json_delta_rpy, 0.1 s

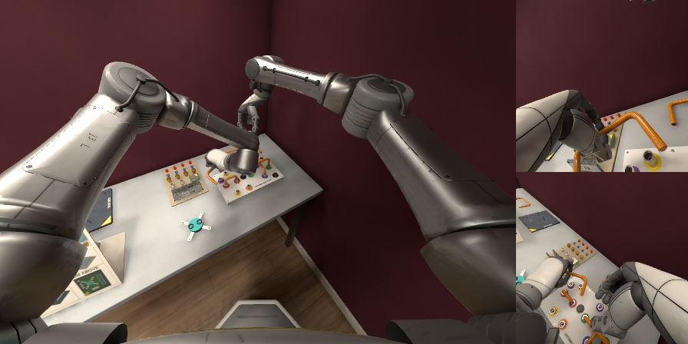R 726 29 1056, -43 -6 -90, 59 74 -33, 29, tips 15 28 135, 25 73 136, 7 73 135, -11 44 71. L 668 182 919, 26 35 -90, -46 -77 -43, 0, tips 18 -41 122, 19 -63 123, 7 -48 68, -11 -46 60. Base. Camera 138 -1 1458, 68 -1 -74, -1 -100 0

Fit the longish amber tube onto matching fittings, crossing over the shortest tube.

{"right": {"position": {"x": -6.9, "y": -6.0, "z": -10.1}, "rotation": {"roll": -3.2, "pitch": 2.0, "yaw": -1.3}}, "left": {"position": {"x": -5.5, "y": -23.0, "z": 2.0}, "rotation": {"roll": 1.6, "pitch": 0.2, "yaw": -3.2}, "index": {"index_x": 0.2, "index_y": 1.1, "index_z": -0.2}}}
